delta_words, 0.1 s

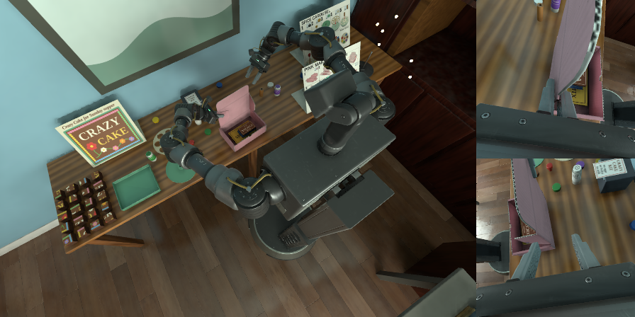R 16 942 912, -50 78 -37, -58 2 82, 53. L -159 1026 734, 60 69 40, 56 0 -83, 6. Base. Camera 1219, -5 91 41, 100 6 0

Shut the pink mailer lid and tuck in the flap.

R left 47 up 12 near 15 tipaway 5 tipright 9 open 2 L left 1 near 1 tipaway 0 close 6 B500500500
